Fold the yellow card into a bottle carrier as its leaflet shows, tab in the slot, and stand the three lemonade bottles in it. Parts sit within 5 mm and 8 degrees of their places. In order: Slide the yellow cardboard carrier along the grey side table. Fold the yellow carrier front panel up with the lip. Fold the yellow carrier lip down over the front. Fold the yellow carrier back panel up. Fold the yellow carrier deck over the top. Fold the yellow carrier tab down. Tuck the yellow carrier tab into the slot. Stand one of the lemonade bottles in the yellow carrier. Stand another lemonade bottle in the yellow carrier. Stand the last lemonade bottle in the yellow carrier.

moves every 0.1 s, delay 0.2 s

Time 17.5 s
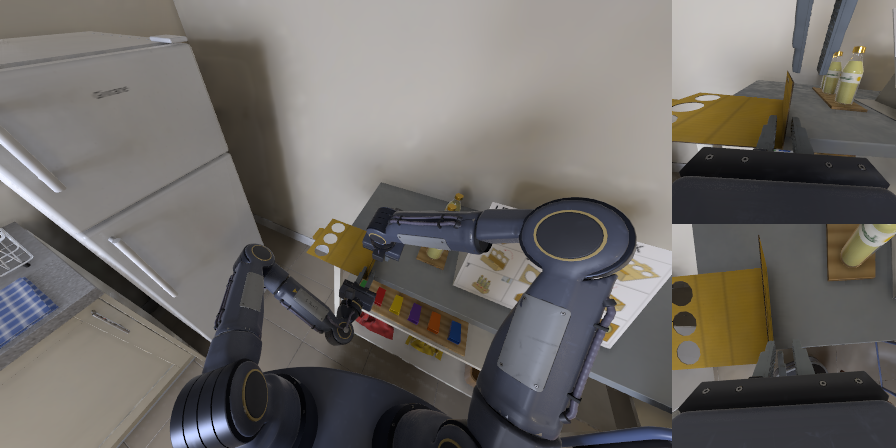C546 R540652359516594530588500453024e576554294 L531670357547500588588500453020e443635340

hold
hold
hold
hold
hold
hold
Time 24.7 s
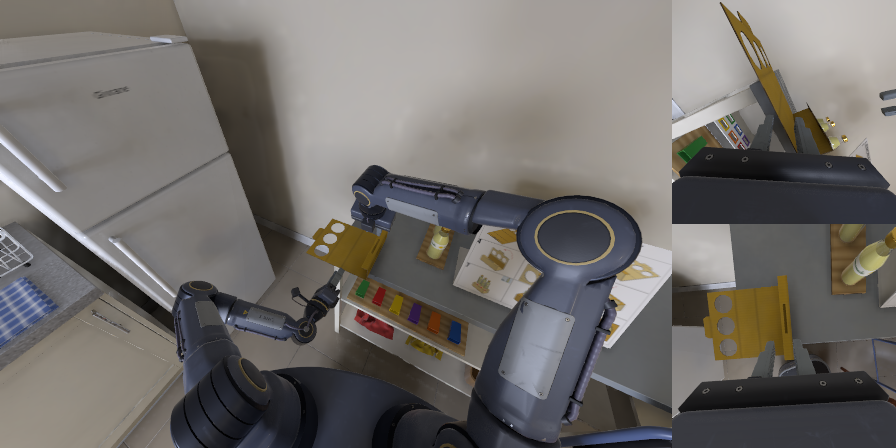C546 R529627367516594530588500453024e571552293 L503674360547500588536409481030e403648317

R473498528 L499501517
R474498528 L510499518
R474497529 L512499518500500500470
R481498520 L507499512
hold
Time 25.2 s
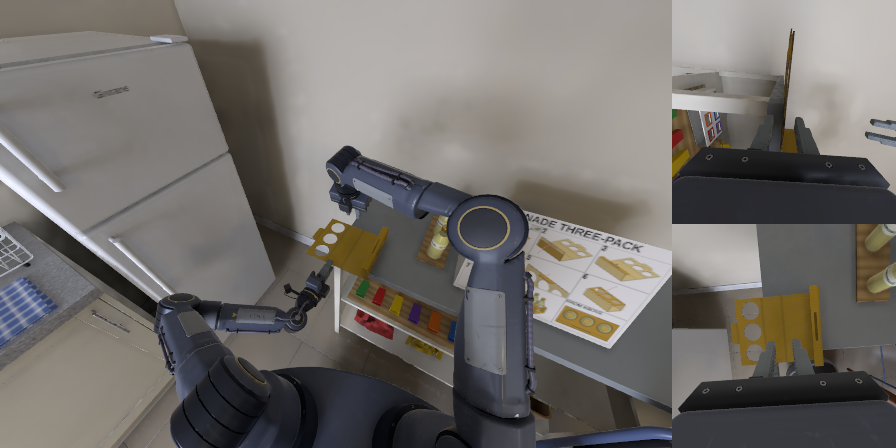C546 R515625383516594529588499453024e556562306 L498676369547500588500400500030e397649310

R500498500 L502499499
hold
hold
hold
hold
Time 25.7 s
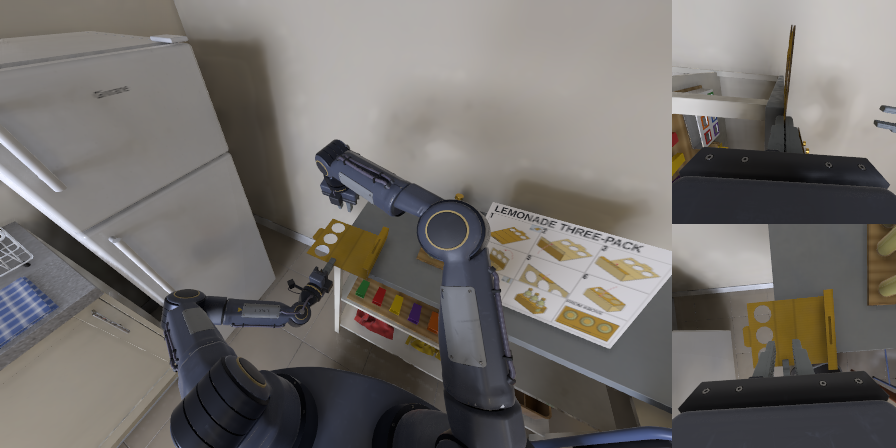C546 R510624388516594530588500453024e549567309 L500676372547500588500400500001e399649312

hold
hold
R501499498
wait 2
L501496499505500510500
L501492499510500520500e503484511
L503489498514500527500
L504488497517500531500
L506488496519500536500
